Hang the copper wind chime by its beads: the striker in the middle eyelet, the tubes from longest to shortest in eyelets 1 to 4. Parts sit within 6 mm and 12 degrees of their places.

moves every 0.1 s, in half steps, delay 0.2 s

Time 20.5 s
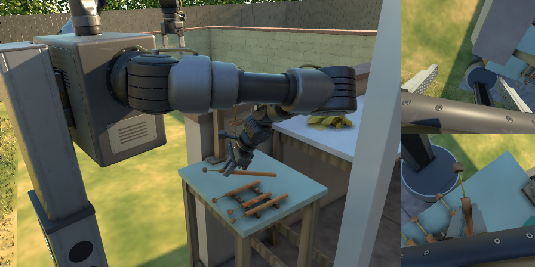C524 R515634469451583527501469595015e571547398 L469543576500600500564500423110e410470556

R489468544515528523500
R488468541513526523500
R488466541513526523500
R489466544515526523500
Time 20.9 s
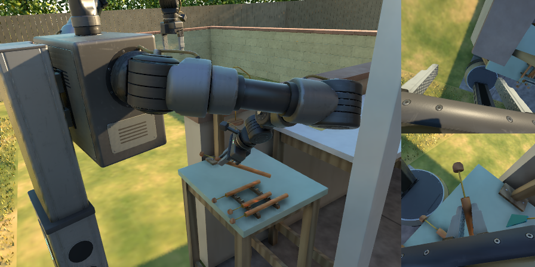C524 R513627479446570546527462589015e571553392 L469544576500600500564500423110e410470556

R490464542514526525500
R489464539514524525500
R489464539514524525500e492530489
R491464540514524525500
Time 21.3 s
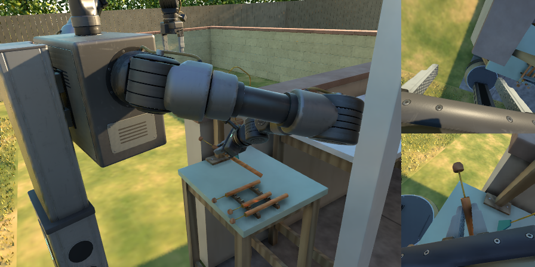C524 R510619488445555563550461577015e569560388 L469544576500600500564500423110e410470556

R491462540516524526500
R491462538516522526500
R492462537518522527500
R492460537518522527500
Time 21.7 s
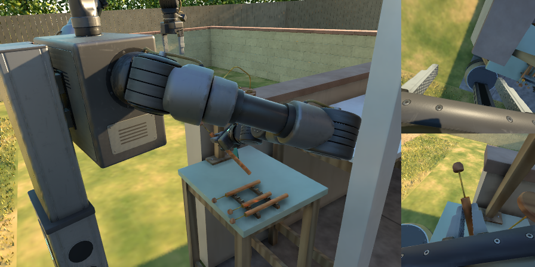C524 R508612496448539576568464565015e567566387 L469544576500600500564500423110e410470556

R493460535518520527500
R495460536518520527500
R495458536519520528500
R494458533520518526500e472546515
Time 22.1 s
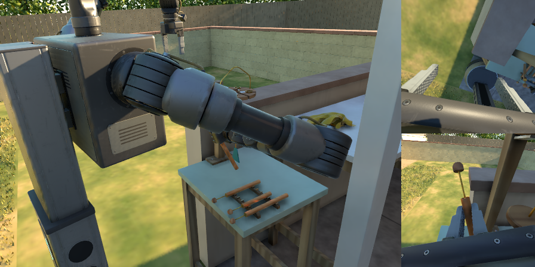C524 R507603505456516588585474547015e561578387 L469543576500600500564500423110e410470556

R495458531520516526500
R499458529522516527500
R501460525524516528500
R501466521521514524500
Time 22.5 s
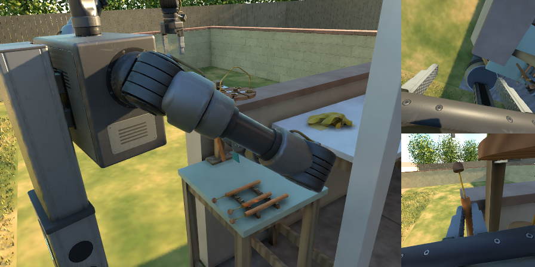C524 R506593512467495594594487532015e555589391 L469543576500600500564500423110e410470556

R504474513518510518500
R505484507513506514500
R504494502
R500498500
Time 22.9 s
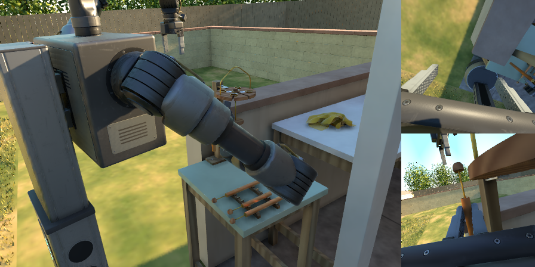C524 R507587516478476595597499523015e548597393 L469544576500600500564500423110e410470556

hold
hold
hold
R510498498
R520498497
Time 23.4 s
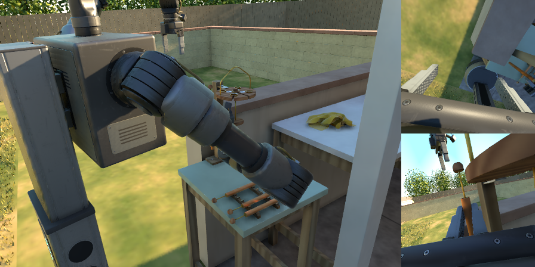C524 R507586516479474594598500522015e547597393 L469544576500600500564500423110e410470556

R523498494
R526500493
R527500491
R526498493
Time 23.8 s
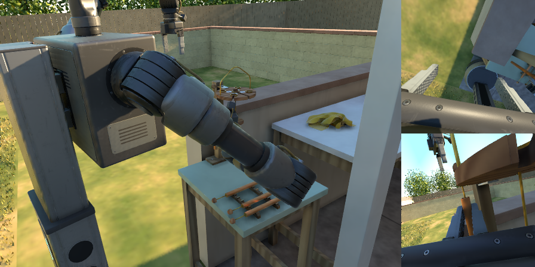C524 R512586515479474594598500522015e549595391 L469544576500600500564500423110e410470556

R526500493e511486492
R525504495e508490493
R515510497e503498495
R506514496e496504498
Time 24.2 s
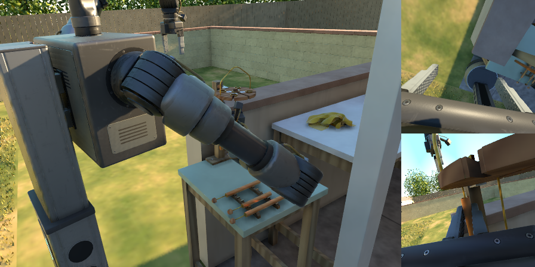C524 R517586514479474594598500522015e551593389 L469543576500600500564500423110e410470556

R501512498e496506500
R500510500e495504502
R500506500e496502503
Re499502502
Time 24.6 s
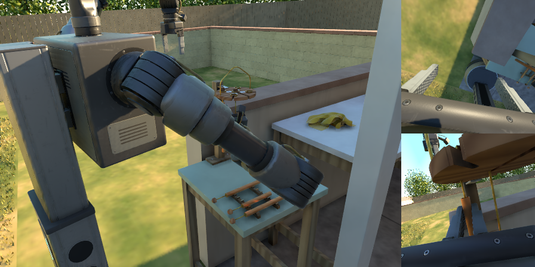C524 R518589513479474594598500522015e551594389 L469543576500600500564500423110e410470556

hold
hold
R500500500500500500514
hold
hold
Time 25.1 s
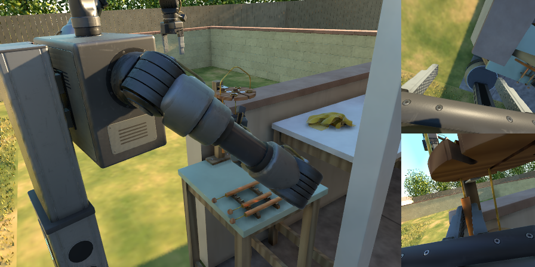C524 R518590513479474594598500522015e551594388 L469544576500600500564500423110e410470556

hold
hold
hold
R499504488497496492500
R500510478491492482500
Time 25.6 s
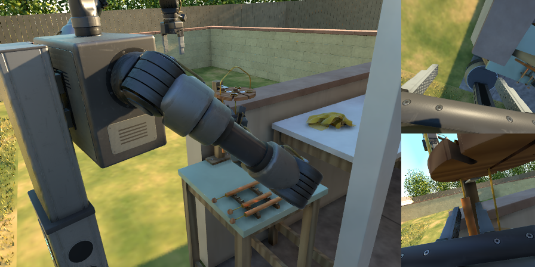C524 R518590513479474594598500522029e551594389 L469544576500600500564500423110e410470556

R506518467489490474500
R505524460486488470500
R504526457484484469500
R506528458484484469500
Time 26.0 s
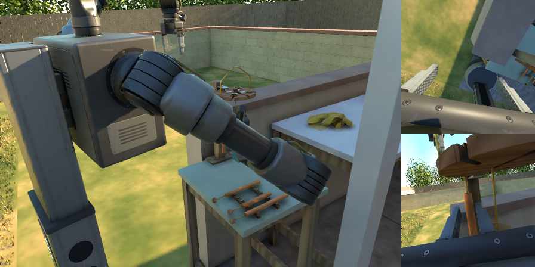C524 R519593508470484594595487528029e557586382 L469544576500600500564500423110e410470556

R507530456485484468500e529442474
R507532456485484468500e527442478
R507532456487482469500
R505532455486482470500
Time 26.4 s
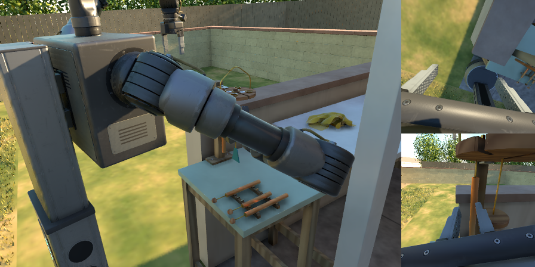C524 R520598500459501591588472539029e562577377 L469543576500600500564500423110e410470556

R507532456486482470500
R506532458487480469500
R506532458487480469500
R509534457486480470500
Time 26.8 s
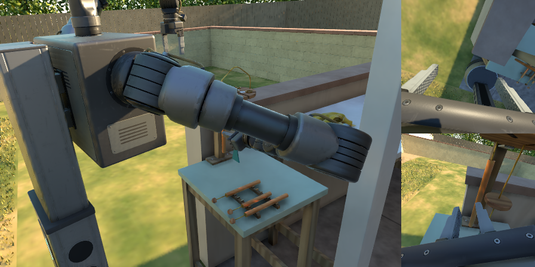C524 R522606489450523583571456555029e566565372 L469544576500600500564500423110e410470556

R509536457486480470500
R511534456486480470500
R509532455485480472500
R509532455485478472500
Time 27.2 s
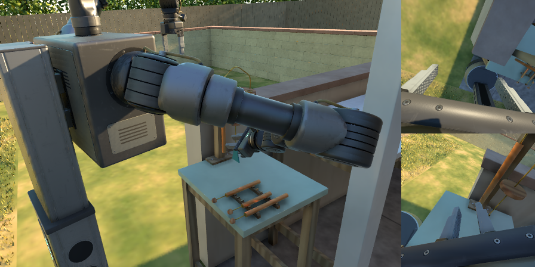C524 R523613481446540574553449567029e568559371 L469544576500600500564500423110e410470556

R509534455485476472500
R509534455485476472500e510464516
R511532456485478472500
R512532455484476474500
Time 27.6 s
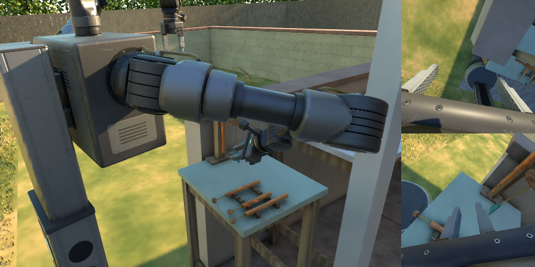C524 R525620471445559560530448580029e570552372 L469543576500600500564500423110e410470556

R513532453484476474500
R512530455483476476500
R512530455482476477500
R515530454482476477500
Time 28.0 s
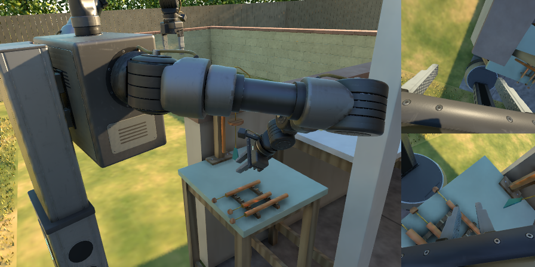C524 R528627461450575543506453588029e571546376 L469544576500600500564500423110e410470556

R516530452481474477500
R515528454481474477500
R516526452480474478500e503480547
R516526452479476480500
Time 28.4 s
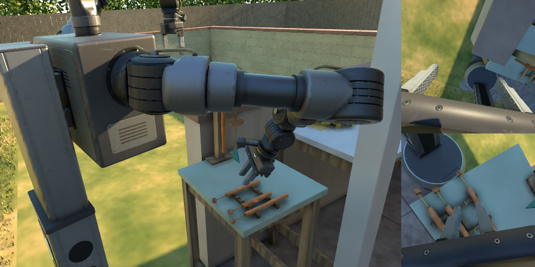C524 R532634449459589521479469593029e573542383 L469544576500600500564500423110e410470556

R516524456478476482500
R514520460477476484500
R509516469479480485500
R506514480483484489500
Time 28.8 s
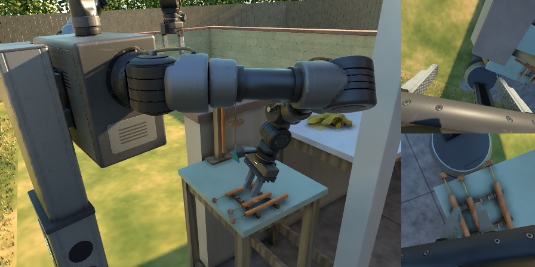C524 R534639440469595502460485591029e573539390 L469544576500600500564500423110e410470556

R503508490492490494500
R500502496
R499500497500500500500
hold
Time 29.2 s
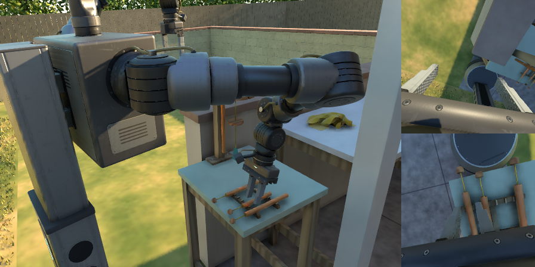C524 R536642436478597488449499586029e572539399 L469544577500600500564500423110e410470556

R497502501
R496516498
R494530495
R488544492498500499500
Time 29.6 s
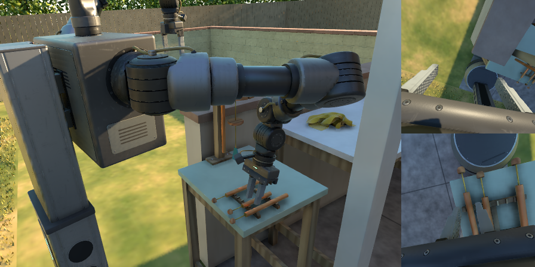C524 R536642435478597488449499586029e572539399 L469543576500600500564500423110e410470556

R488548492
R490542493
R493530496
R495516497499500502500
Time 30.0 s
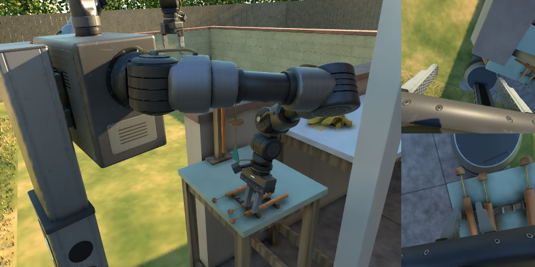C524 R534652434478597487449500586029e571547401 L469544576500600500564500423110e410470556

hold
hold
R500500500501500498471
hold
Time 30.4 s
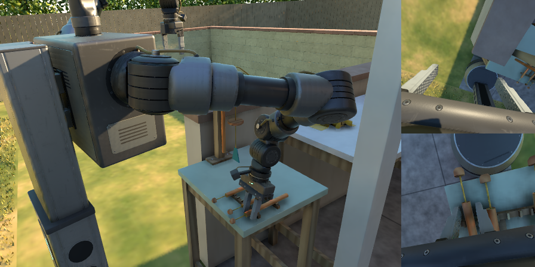C524 R533655433477596486449500586029e570549401 L469543576500600500564500423110e410470556

hold
hold
R500496500
R500480500
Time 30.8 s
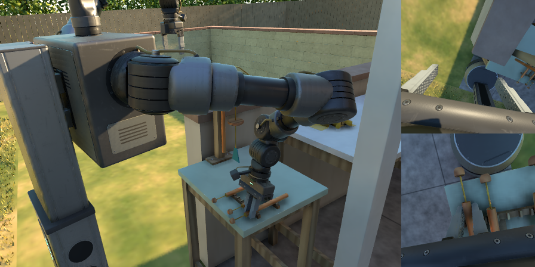C524 R533655433478597487449500586015e570549401 L469544576500600500564500423110e410470556

R498462504502502501500
R496444512507508504500e509456478
R499432520512514508500
R501428532519518512500
